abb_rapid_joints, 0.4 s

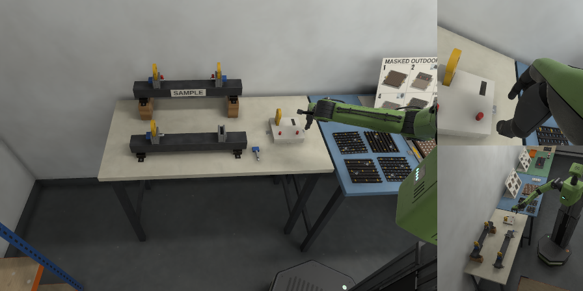R joints -11 43 94 -77 91, 375 -520 117, 5 -7 -100, 19 -98 8, 26, tips 15 19 124, 15 75 126, 6 44 74, -10 40 66. Torso joints 872. Base. Camera 354 442 1006, 27 -58 -77, -90 -44 2
MoveAbsJ [-11.1,42.7,94.0,-76.5,90.5], vmax, fine, tool0;
g_MoveTo 25.6;
Set_thumb [15.1,18.5,124.2];
Set_index [15.2,74.7,125.7];
Set_middle [6.4,43.5,74.1];
Set_ring [-9.8,40.5,65.7];
Set_torso [871.7];
Set_base [0.0,0.0,0.0];

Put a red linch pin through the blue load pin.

MoveAbsJ [-8.8,41.5,90.2,-72.2,92.6], vmax, fine, tool0;
g_MoveTo 25.4;
Set_thumb [15.6,18.6,124.2];
Set_index [15.4,75.1,125.7];
Set_middle [6.4,43.6,74.2];
Set_ring [-9.9,40.5,65.8];
